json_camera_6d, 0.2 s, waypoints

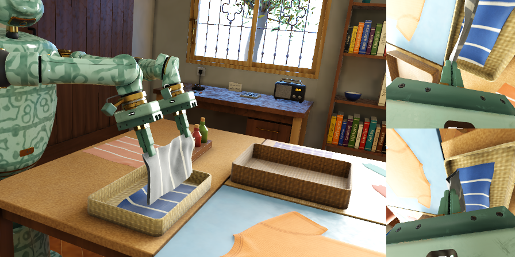R -112 60 930, 28 95 10, -87 21 44, 2. L -24 16 1122, 27 96 9, -87 21 44, 2. Base. Camera 505, 8 -96 -26
{"right": {"position": [-0.112, 0.060, 0.930], "rotation": [-0.401, 0.213, -0.891, -0.873, 0.208, 0.442], "gripper": 0.002}, "left": {"position": [-0.024, 0.016, 1.122], "rotation": [-0.406, 0.198, -0.892, -0.873, 0.205, 0.442], "gripper": 0.002}, "base": [0.000, 0.000, 0.000]}

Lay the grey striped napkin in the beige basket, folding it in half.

{"right": {"position": [-0.090, 0.092, 0.927], "rotation": [-0.400, 0.214, -0.891, -0.857, 0.257, 0.447], "gripper": 0.000}, "left": {"position": [-0.003, 0.047, 1.118], "rotation": [-0.406, 0.200, -0.892, -0.854, 0.263, 0.448], "gripper": 0.000}, "base": [0.000, 0.000, 0.000]}
